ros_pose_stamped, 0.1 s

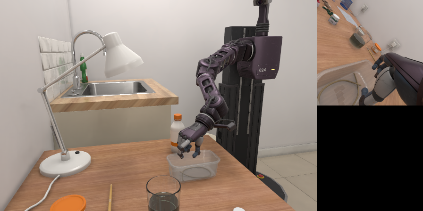R 558 -590 60, 6 -28 -96, 47 -84 27, 32, tips 13 9 93, 13 70 93, 6 36 62, -8 35 54, -18 33 50. Camera 1160 -801 392, -95 19 -24, 20 98 -2
pose: {position: {x: 0.5578, y: -0.5897, z: 0.0603}, orientation: {x: 0.958, y: 0.247, z: -0.007, w: 0.145}}
gripper: {position: 0.0317}
thumb: {thumb_x: 0.0127, thumb_y: 0.0088, thumb_z: 0.0928}
index: {index_x: 0.0126, index_y: 0.0699, index_z: 0.0925}
middle: {middle_x: 0.0055, middle_y: 0.0363, middle_z: 0.0623}
ring: {ring_x: -0.0085, ring_y: 0.0347, ring_z: 0.0540}
little: {little_x: -0.0179, little_y: 0.0327, little_z: 0.0496}

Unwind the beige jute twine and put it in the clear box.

pose: {position: {x: 0.5499, y: -0.5870, z: 0.0943}, orientation: {x: 0.960, y: 0.245, z: 0.019, w: 0.137}}
gripper: {position: 0.0329}
thumb: {thumb_x: 0.0126, thumb_y: 0.0081, thumb_z: 0.0922}
index: {index_x: 0.0126, index_y: 0.0706, index_z: 0.0924}
middle: {middle_x: 0.0055, middle_y: 0.0364, middle_z: 0.0627}
ring: {ring_x: -0.0085, ring_y: 0.0342, ring_z: 0.0549}
little: {little_x: -0.0178, little_y: 0.0328, little_z: 0.0503}
